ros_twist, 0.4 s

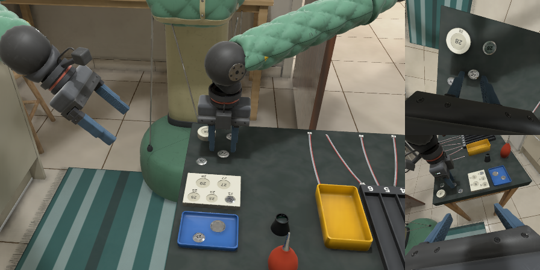R 906 -49 139, 1 70 -71, 100 -1 0, 96. L 818 165 26, 0 0 -100, 0 100 0, 37. Camera 1536 180 600, -79 -7 -61, -9 100 0

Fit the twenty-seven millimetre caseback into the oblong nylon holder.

right_twist: {linear: {x: 0.002, y: 0.002, z: -0.001}, angular: {x: 0.00, y: 0.00, z: 0.00}}
right_gripper: {position: 0.096}
left_twist: {linear: {x: 0.000, y: 0.003, z: -0.028}, angular: {x: 0.00, y: 0.00, z: 0.00}}
left_gripper: {position: 0.037}
